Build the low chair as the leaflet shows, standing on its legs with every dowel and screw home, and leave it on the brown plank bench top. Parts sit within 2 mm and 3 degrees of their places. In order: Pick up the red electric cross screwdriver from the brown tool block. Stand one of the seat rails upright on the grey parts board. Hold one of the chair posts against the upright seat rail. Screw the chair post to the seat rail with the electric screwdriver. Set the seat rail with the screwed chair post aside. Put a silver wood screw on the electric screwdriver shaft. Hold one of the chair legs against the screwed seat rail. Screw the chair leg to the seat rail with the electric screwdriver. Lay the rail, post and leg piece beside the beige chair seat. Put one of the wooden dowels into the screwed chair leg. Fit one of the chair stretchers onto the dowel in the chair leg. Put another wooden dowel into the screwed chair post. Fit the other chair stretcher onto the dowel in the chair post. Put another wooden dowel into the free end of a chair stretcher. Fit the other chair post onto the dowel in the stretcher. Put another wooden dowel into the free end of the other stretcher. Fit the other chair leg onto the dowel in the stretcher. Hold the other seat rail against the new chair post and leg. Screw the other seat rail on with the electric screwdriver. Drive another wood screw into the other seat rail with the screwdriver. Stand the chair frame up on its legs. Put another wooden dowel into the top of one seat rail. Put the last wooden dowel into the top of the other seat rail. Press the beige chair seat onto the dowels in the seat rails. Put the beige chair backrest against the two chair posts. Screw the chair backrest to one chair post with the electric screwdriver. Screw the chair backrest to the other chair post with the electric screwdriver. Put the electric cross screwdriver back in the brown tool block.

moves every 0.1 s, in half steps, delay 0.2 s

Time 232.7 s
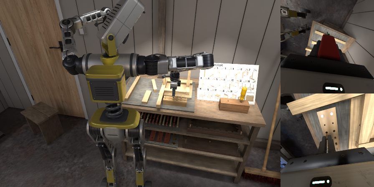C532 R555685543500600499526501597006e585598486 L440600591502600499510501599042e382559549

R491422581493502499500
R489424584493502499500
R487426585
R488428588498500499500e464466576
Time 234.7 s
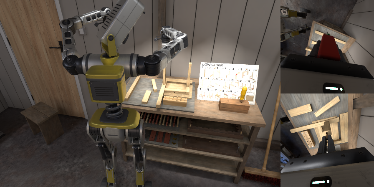C532 R544638602500600500525500597006e559584531 L440600591502600499510501599042e382559549

R500518500
R500518500
R500516500
R501518498
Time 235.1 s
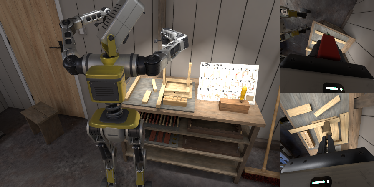C532 R544642602500600500525500597006e559586531 L440600591502600499510501599042e382559549

R501522498
R501526498
R501530498497500500500
hold
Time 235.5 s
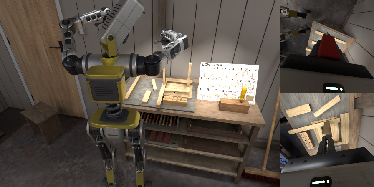C532 R544643602500600501525499597006e560586531 L440600591502600499510500599042e382559549

hold
hold
R501512498500500500500
R501502498500500500514
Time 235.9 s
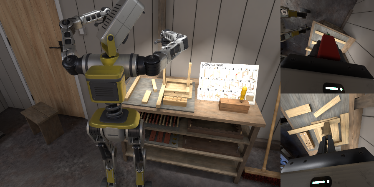C532 R544644602500600501526499597006e559587531 L440600591502600499510500599042e382559549

R501500498
hold
hold
hold
